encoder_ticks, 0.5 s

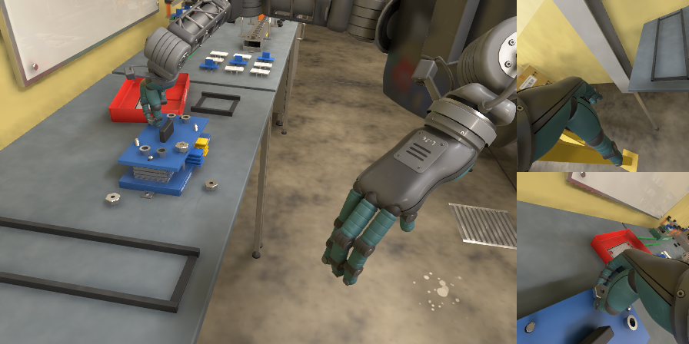R joints 97 61 -106 99 64 -103 129, 525 -436 85, 0 2 -100, -5 -100 -2, 22, tips 14 27 124, 24 65 125, 5 63 124, -10 43 56. L joints 59 56 -40 126 57 -98 51, 496 235 229, 0 0 -100, -100 0 0, 96, tips 15 12 123, 21 -106 124, 4 -106 125, -12 -107 122. Torso joints 261. Base. Camera 792 433 533, -46 -69 -56, -85 53 5
3148,2747,839,3177,2774,880,3521,22,14,27,124,24,65,125,5,63,124,-10,43,56,2723,2690,1596,3481,2702,934,2634,96,15,12,123,21,-106,124,4,-106,125,-12,-107,122,261,0,0,2048

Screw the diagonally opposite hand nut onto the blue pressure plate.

3170,2808,811,3254,2700,979,3350,32,14,23,124,25,69,125,5,68,125,-10,43,56,2721,2691,1597,3482,2703,934,2634,96,15,12,123,21,-106,124,4,-106,125,-12,-107,122,262,0,0,2048
